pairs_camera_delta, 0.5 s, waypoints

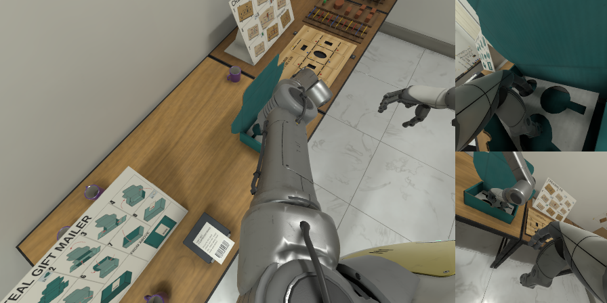R 553 -117 701, 4 40 91, -61 -72 34, 66, tips 12 10 134, 25 92 136, 6 92 136, -11 43 71. L 190 -105 910, -8 37 92, 94 -28 20, 65, tips 12 -8 134, 26 -90 135, 7 -90 135, -11 -44 71. Base. Camera 1548, -4 -41 -91

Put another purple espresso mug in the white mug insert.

R: position x=+0 y=+0 z=+0 rotation rx=+0.0 ry=+0.1 rz=+0.0 grip=+1 thumb thumb_x=+0 thumb_y=-1 thumb_z=+0 index index_x=+0 index_y=+0 index_z=+0 middle middle_x=+0 middle_y=+0 middle_z=+0 ring ring_x=+0 ring_y=+0 ring_z=+0 | L: position x=-2 y=-22 z=-84 rotation rx=-0.6 ry=-1.7 rz=-2.9 grip=-3 thumb thumb_x=+0 thumb_y=-3 thumb_z=+0 index index_x=-1 index_y=+0 index_z=+0 middle middle_x=+0 middle_y=-1 middle_z=+0 ring ring_x=+0 ring_y=+0 ring_z=+0 | base forward=+0 left=+0 turn_left=+0.0
